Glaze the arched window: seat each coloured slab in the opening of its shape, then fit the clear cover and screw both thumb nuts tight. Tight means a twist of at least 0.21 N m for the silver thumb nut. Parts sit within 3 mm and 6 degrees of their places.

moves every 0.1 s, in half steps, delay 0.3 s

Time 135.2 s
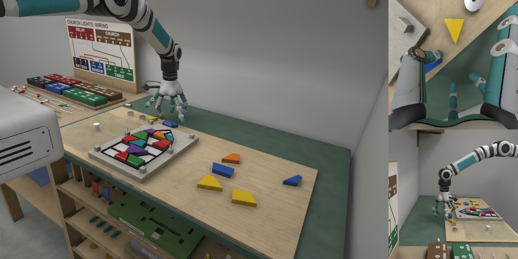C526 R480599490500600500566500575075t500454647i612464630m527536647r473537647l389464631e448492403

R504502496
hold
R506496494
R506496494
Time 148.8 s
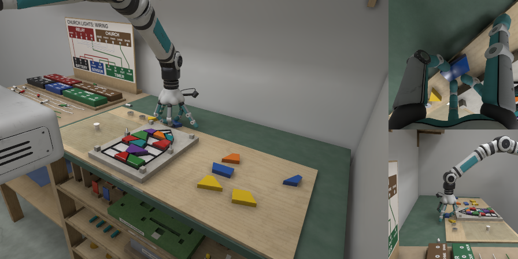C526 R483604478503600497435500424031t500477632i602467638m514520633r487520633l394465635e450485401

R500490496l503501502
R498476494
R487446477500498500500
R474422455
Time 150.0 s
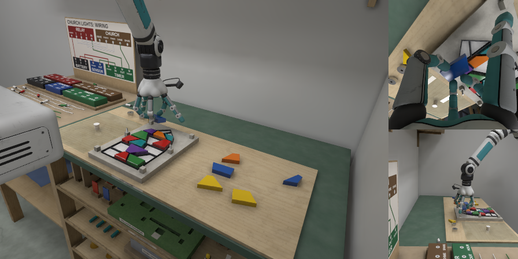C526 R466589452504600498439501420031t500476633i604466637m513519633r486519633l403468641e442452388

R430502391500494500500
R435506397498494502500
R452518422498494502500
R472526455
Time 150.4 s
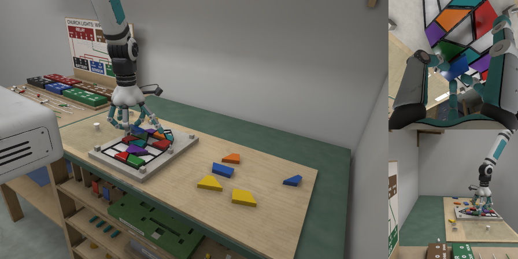C526 R451589429504600498443501418031t500476633i600467639m514519633r486519633l403468641e434439378

R489522479
R498510492
R500502498
hold
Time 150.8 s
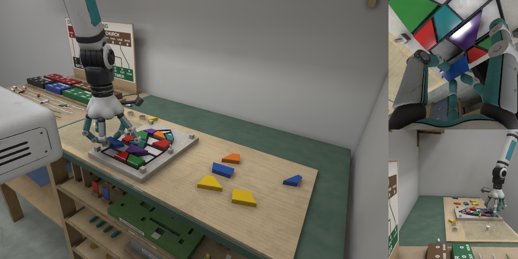C526 R440593412504600498446500416031t500476634i597468641m514519633r486519633l403468641e430436376

hold
R500502496500498498500
R500508496500496496500t500505497r499497500
R500512496
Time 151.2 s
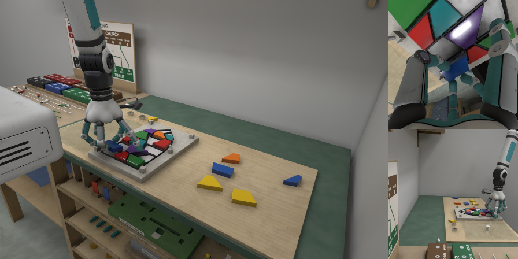C526 R440595412503600498446500416031t500476634i597468641m514519633r486519633l403468641e430437377

R500514496500500498500
R502514496
R502510498
R502506498
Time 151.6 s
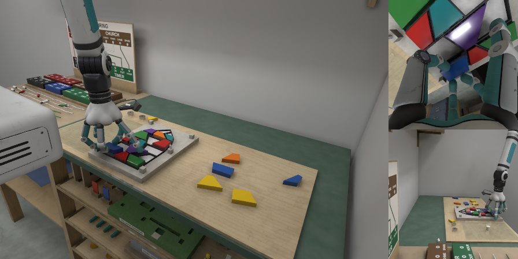C526 R440597411505600497448501415032t500476633i597468641m514519633r485519634l403468641e430438378

R500502498
hold
Rm500496498r500496498
hold
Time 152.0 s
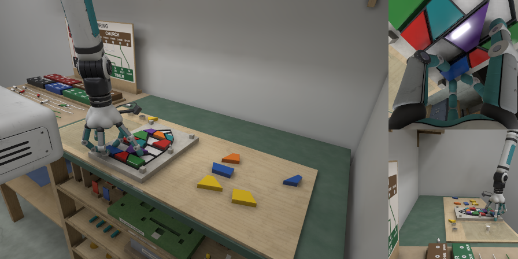C526 R440599411506600497447501415032t500476633i597468641m514519633r485519634l403468641e430440380

hold
R500502498t500502499m500498499r500498499
Rt500501500m500500501r500500501
Rt500499500m500501500r500501500
R502500496m501501500r499501500
R502496496t500498500
R500492498t500498500m501502500r498501500
R500486498t500496500i502499499m502503500r497504500l498499499
R500484496i508497494r498503499l492497494
R500486496i511497492r499502499l489497492
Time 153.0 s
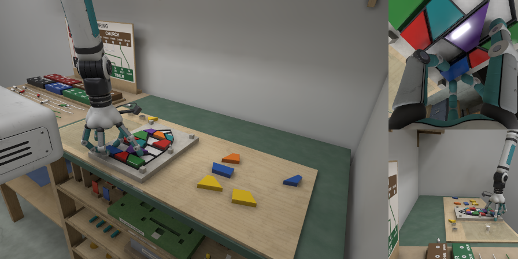C526 R440599411506600497447501415034t500475633i597468641m515520633r485520634l403468641e430440380

R500488498i511497491l489497492
Ri508498494l492498494
Ri505498496l495499496
Ri503499498r501500500l498499498
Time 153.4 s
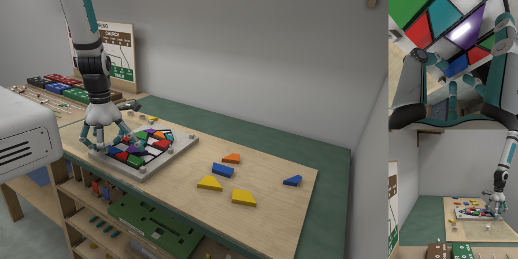C526 R440596411506600497447501415041t500472633i606466635m516523633r483523633l394466635e430438378

hold
R502496498t500502500m499498500r502498500
R502490498t500506500m497495500r503496500
R502480502500502500500t500504498i501500499m498496498r502497498
R507466520500514500500t500501500m499499499r501499500
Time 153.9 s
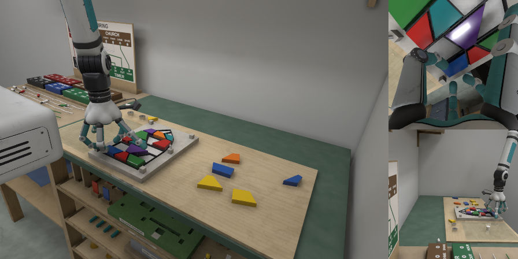C526 R440596411506600497447501415041t500471633i612464630m517523633r483523633l388464630e429438378

R514458545500532500500t500500499m499499499r501499500
R524470581500556500500t500504498i500500499m497496498r503496498l501501501
R534488608500574502500t500500501i502499498m499499500r500499500l499500499
R536498622500582502500t500501500m499499500r501499499l499500499
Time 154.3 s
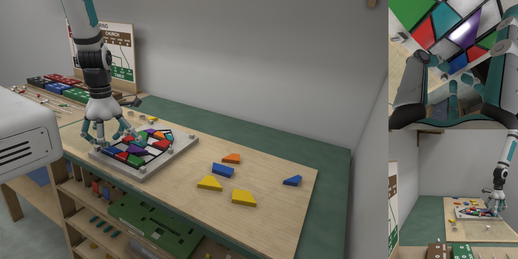C526 R440592413506600497444501417033t500476632i611464631m514519632r486520632l388463630e429436375

R538500624502584500500t500499501i503499497m501501501r499501501l497499497
R538498622502584500500t500500501i503499497
R536498622502584500500t500500501i503499497
R536498622502584500500l498499498
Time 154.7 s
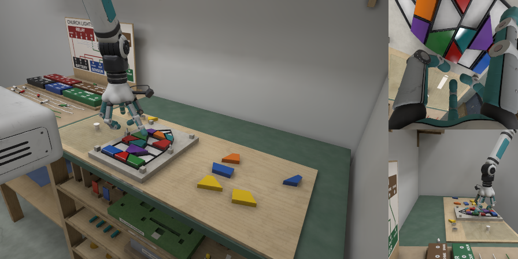C526 R446588435503600494411500455029t500477632i610464632m513518632r487518632l389464631e432442381

R536502622504582500500
R534514612504576500500
R531528601504570500500
R524540571502550500500
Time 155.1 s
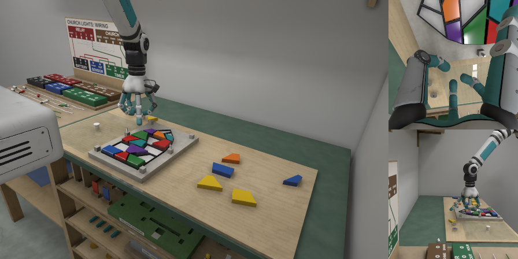C526 R454588462499600494401500516030t500477633i611464631m514518632r486519632l388464630e437457393

R514546537502526500500
R505534514504510498500
R500514502
R500502498502500500500
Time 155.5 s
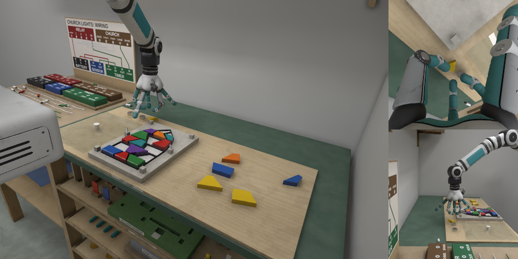C526 R460594484496600495421500561030t500477633i611464631m514518632r486519632l387463629e440478402

hold
hold
hold
hold
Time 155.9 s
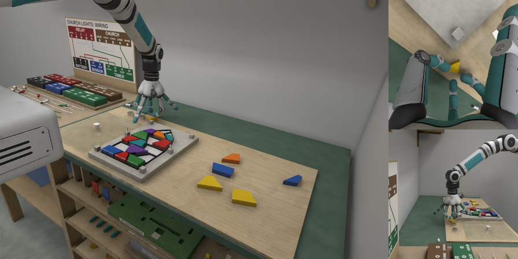C526 R461599486497600497424500565030t500477633i611464631m514518632r486519632l387463629e440483403

R498502496
R498510496500498500500
R498518496
R498518498500498500500
R500514498
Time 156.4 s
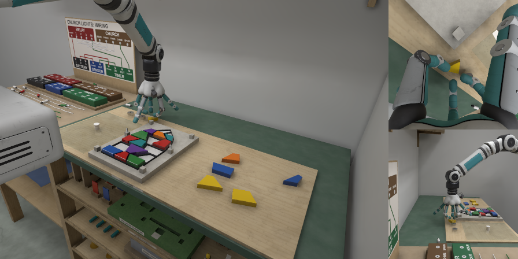C526 R461599486497600497424500565030t500477633i611464631m514518632r486519632l387463629e440483403

R500506496
R500500496
R500498498
hold
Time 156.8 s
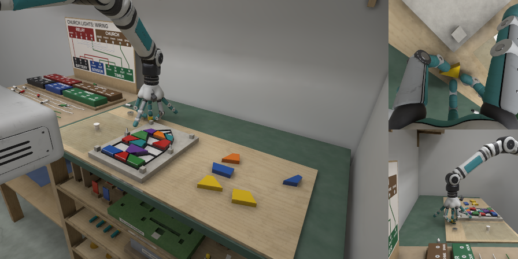C526 R460603486497600496423500564030t500477633i611464631m514518632r486519632l387463629e440487404

hold
Rt500502500m499499500r501499500
Rt500505500m497496500r503496500
Rt500508500m495494500r505493500
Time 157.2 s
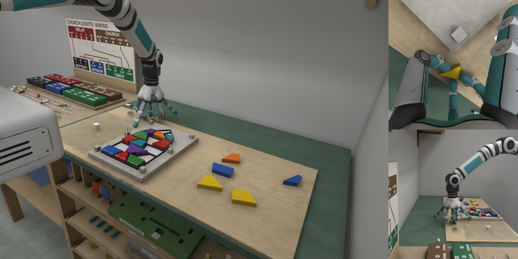C526 R460604486497600496423500564030t500477633i611464631m514518632r486519632l387463629e440487404

Rt500505500m494492500r506492500
Rt500505500m497496500r503496500
Rt500502498i501500499m499499498r501499498l501500501
Rt500503497i498501502r501499497l504501503
Ri497501503m498499497l505502505
